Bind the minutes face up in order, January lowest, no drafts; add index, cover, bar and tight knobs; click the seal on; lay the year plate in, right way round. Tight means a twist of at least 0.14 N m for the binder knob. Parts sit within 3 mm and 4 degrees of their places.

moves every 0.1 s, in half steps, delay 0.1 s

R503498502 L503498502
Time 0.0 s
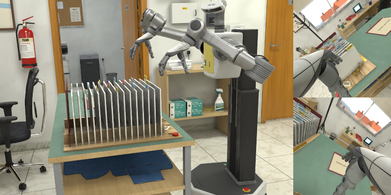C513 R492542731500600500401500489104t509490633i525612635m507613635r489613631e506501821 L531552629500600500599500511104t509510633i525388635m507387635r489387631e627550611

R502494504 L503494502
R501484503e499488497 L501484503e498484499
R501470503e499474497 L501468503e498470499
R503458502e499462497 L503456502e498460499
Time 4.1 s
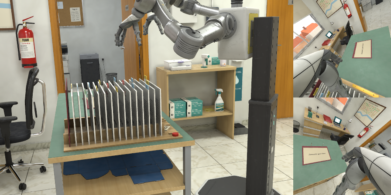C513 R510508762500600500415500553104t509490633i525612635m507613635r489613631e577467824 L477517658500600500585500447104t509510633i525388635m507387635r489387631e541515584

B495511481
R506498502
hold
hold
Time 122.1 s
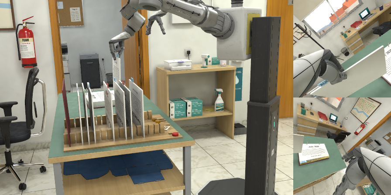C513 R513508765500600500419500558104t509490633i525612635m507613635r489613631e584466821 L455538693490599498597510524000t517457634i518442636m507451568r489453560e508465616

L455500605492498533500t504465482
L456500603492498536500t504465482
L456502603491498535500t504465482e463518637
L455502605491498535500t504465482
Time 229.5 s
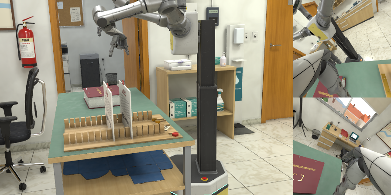C513 R434508797500600500400500504104t509490633i525612635m507613635r489613631e463466883 L463532680500600500432500427072t509511633i517392636m507453580r489457571e526468664

L509550480500552500500t501492501i499501500
L510570471500568500500t502489501i500504500
L512576465498576499500t502488500i500506499
L513580463498582499500t502489500
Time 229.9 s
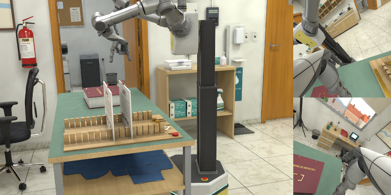C513 R434508797500600500400500504104t509490633i525612635m507613635r489613631e463466883 L464541675499600501413500452062t510503634i516397637m507453580r489457571e521469665

L515580464497582501500t502490496i500503498
L518580464497582501500t503490493i500504499e479510505
L515578464499582502500t503490490i500507496e485506504
L513578463499584502500t503490492i500510493
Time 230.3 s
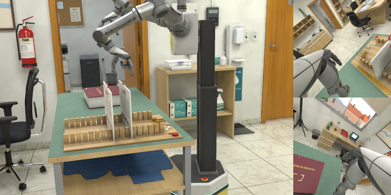C513 R435508797500600500400500504104t509490633i525612635m507613635r489613631e463466883 L467560667500600501401500510045t512489630i516403635m507453580r489457571e516472666

L513580463497584501500t502490495i500510490
L513580463497582501500t502492498i500510492
L513580463499582502500i501509495
L515578464499580502500i500505498
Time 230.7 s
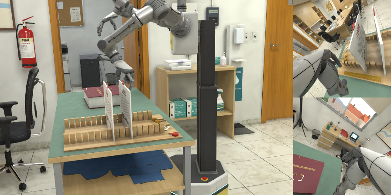C513 R434508797500600500400500504104t509490633i525612635m507613635r489613631e463466883 L469577659501600500425500566026t515477622i517417625m507453580r489457571e516475665

L514576466499576502500i500503499
L510570475499558502500t500500501i500501500
L507562486499538502500t499502502i501507498m500500499r500500499e481520504
L506548495499520502500t500501500i500501500m499500500r500500501
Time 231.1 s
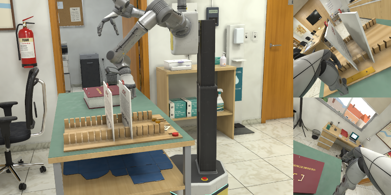C513 R435508797500600500400500504104t509490633i525612635m507613635r489613631e463466883 L471594651501600501469500595021t516475622i517422623m507453580r489457571e518479664

L503530499t500497499i500501500
L504514501t501488497i501506499m500500498r500500499
L504502501t500498500i500500501m501500500r501500500
Li500499501m500500501r501500500
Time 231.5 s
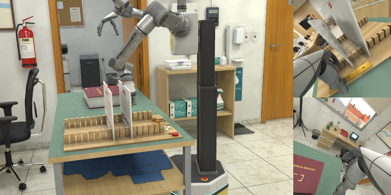C513 R434508797500600500400500504104t509490633i525612635m507613635r489613631e463466883 L471602650501600500477500597016t516472622i517426623m506453580r489457571e515482665

Lr500500501
Li500499500
hold
L501498503
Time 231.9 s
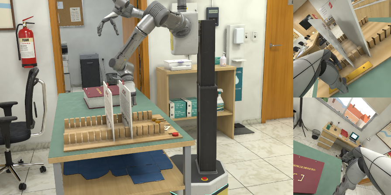C513 R435508797500600500400500504104t509490633i525612635m507613635r489613631e463466883 L472602650500600500477500597018t516473622i518425624m506453580r489457572e515482665

L499498502
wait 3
Lt500499500
Lt500496499i500504499m500500499r500500499
L501510503t500498500i500501500r500500499
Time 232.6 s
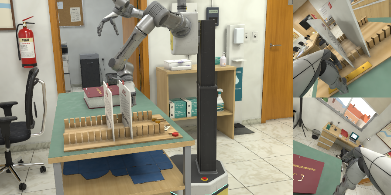C513 R435508797500600500400500504104t509490633i525612635m507613635r489613631e463466883 L471603650500600500477500597018t516473623i518425624m506453581r489457572e514482665

L501530503t500498500i500502500
L499542502t500501500m500500501r500500501
L499540502r500500501
L502530501501502503500
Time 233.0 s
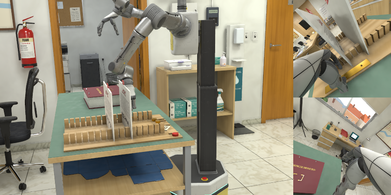C513 R435508797500600500400500504104t509490633i525612635m507613635r489613631e463466883 L471608651501600500477500597014t516471622i518428623m506453580r489457571e511486666

L506524499i500497501
L506518495502500501500t500497500i500502500
Lt501495500i501504500
L506508492i501504501
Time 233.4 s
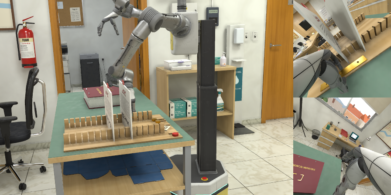C513 R435508798500600500400500504104t509490633i525612635m507613635r489613631e463466883 L470613652500600498478502598013t516471622i518430623m506453580r489457572e507489667

L506506495t501495500i500502502
Lt501495500i500502502
Li500502502
Lt500500501i500502502
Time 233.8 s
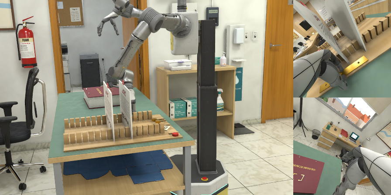C513 R435508797500600500400500504104t509490633i525612635m507613635r489613631e463466883 L470613651500600498478502597003t517465622i519438622m506453580r489457572e508489667

Lt500500499
Lt500499499i499502502
L503504502503500499500
Lt500499500i499501503
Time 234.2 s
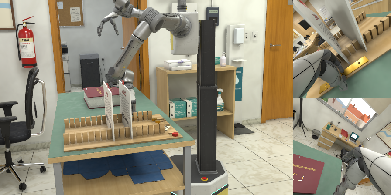C513 R435508797500600500400500504104t509490633i525612635m507613635r489613631e463466883 L471613650499600499477501597003t517467623i520442621m506453580r489457572e508489667

Li500501503
Li500501502
Lt501496499i500498501r500500499
Lt501493498i500501500m500500497r500500497
Lt501490497i500503499
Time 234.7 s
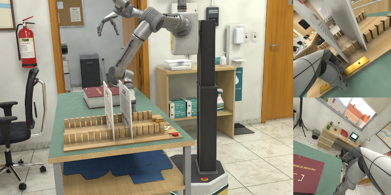C513 R435508797500600500400500504104t509490633i525612635m507613635r489613631e463466883 L471613650499600500477500597002t517467623i520444621m506453580r489457571e509489666

Lt501491497i500504499m500500496r500500497
L503504502t501491497m500500497r500500497
Li500502500m500500497r500500497
Lt500494498i500501501m500500497r500500497
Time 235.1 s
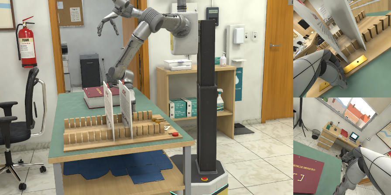C513 R434508798500600500400500504104t509490633i525612635m507613635r489613631e463466883 L470614651500600500477500597000t518462621i521448619m507453576r489457567e508489667

Lt500494499m500500497r500499497
L504490501t500494499m500500497r500499497
L504474501t500494498m500500497r500499497
L502460501t500496498i500499500m500500499r500500499
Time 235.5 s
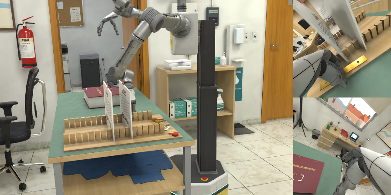C513 R434508797500600500400500504104t509490633i525612635m507613635r489613631e463466883 L471612651500600500477500597000t518460622i521448621m507453572r489456563e509489666

L502452501t499502500i499492502m500500502r500501503
L501456503t498509501i497483503m500502505r500501506
L502470504t498511501i497481503m500500508r500501506
L502484501i498487501r500500506
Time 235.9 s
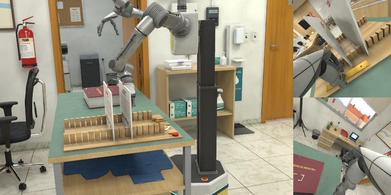C513 R435508797500600500400500504104t509490633i525612635m507613635r489613631e463466883 L471604650499600500477500597004t517465622i519436623m507454575r489457567e514483665

L502494501
Lm500499502
hold
hold
hold
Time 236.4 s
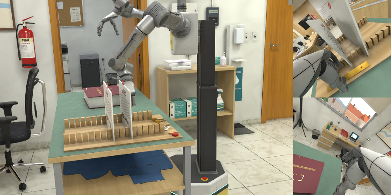C513 R434508797500600500400500504104t509490633i525612635m507613635r489613631e463466883 L471603650500600500477500597015t516471622i518427624m507453580r489456571e515482665

hold
L503498502
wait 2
L507518497500502500500
L509540494500504500500e470526509
L506544495
